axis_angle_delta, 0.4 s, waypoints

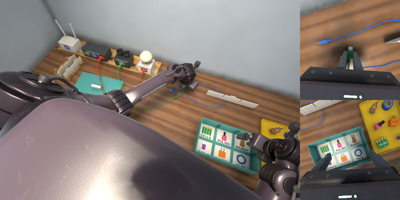R 425 -231 167, 34 0 -94, 0 -100 0, 110. L 620 124 23, 33 -6 -94, -18 -98 0, 16. Base. Head 34 62. Camera 108 36 747, 39 27 -88, 56 -83 0

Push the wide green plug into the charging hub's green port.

right position: -0.1 0.0 0.0; rotation: -0.99 -0.16 0.02 0.1
left position: -3.2 5.7 9.7; rotation: -0.09 0.06 0.99 2.8; gripper: 0.0
base: 0.0 0.0 0.0
head: -0.1 0.0
